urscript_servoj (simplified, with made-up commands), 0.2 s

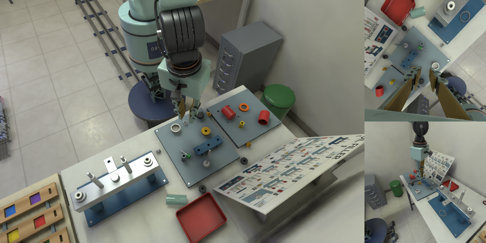R joints 15 35 101 5 46 37, 763 -179 163, -2 8 -100, -83 -56 -3, 30. Torso joints 153. Base. Camera 1126 -412 764, -48 28 -83, 50 86 0
servoj([0.2691, 0.6169, 1.7689, 0.0955, 0.7981, 0.6429])
rq_move(212)
set_torso([0.153])
set_base([0.000, 0.000, 0.0000])

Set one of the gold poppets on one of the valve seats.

servoj([0.2476, 0.6136, 1.8139, 0.1397, 0.7682, 0.7870])
set_base([0.000, 0.000, 0.0001])
